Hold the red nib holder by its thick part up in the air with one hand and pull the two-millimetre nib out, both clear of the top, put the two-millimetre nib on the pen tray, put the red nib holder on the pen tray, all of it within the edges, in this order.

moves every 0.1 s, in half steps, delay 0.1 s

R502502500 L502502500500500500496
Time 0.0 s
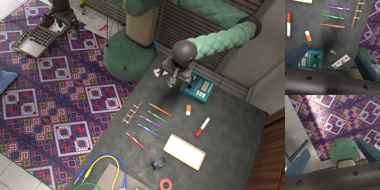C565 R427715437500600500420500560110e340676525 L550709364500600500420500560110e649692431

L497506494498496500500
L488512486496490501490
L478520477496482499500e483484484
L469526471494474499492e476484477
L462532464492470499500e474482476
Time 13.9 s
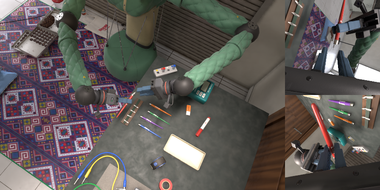C565 R504737352590543507458579546010e417729467 L514732363413548509453413515024e657706440

L485508506497502496492
L471514509495502493491
L471514509495502493500
L481508507495500495500
hold
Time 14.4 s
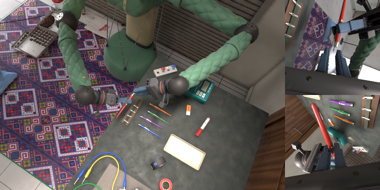C565 R504737352590543507458578546010e417729467 L508735364415553509450416518015e654705436

L498500502
hold
L498500502500500500485
hold
hold
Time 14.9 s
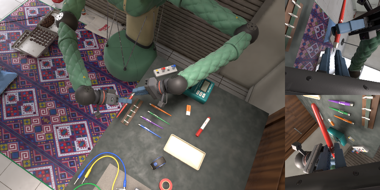C565 R504737352590543507458578546010e417729467 L508735364415553508449416519002e654705436

hold
L501500504
L503500506
L503498508
L506498511
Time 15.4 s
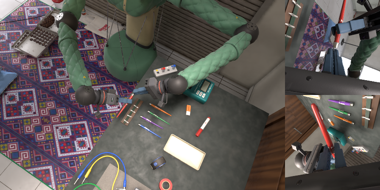C565 R504737352590543508458578546010e417729467 L508735364415553508449416519001e654705436

L506498515
L509496517
L511496518
L511496518
L508498515
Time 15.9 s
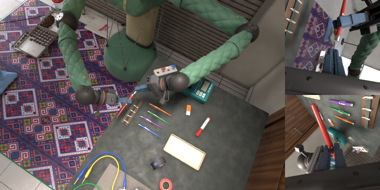C565 R504737352590543507458579546010e417729467 L511734368415553508449416519001e657706440

L504498510
hold
hold
hold
L519498495497502492500e501508504
L542496485494502487500e503510508
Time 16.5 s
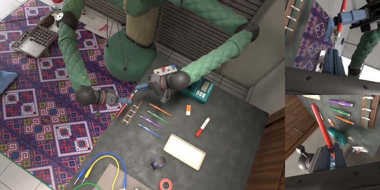C565 R504737352590543507458578546010e417729467 L513734368417555508448417520001e658707441

L557500466491500481500e503504504
L566508447490500475500e495494495
L570520430489502471500e487490484
L568522420487502470500
L570526416485502468500
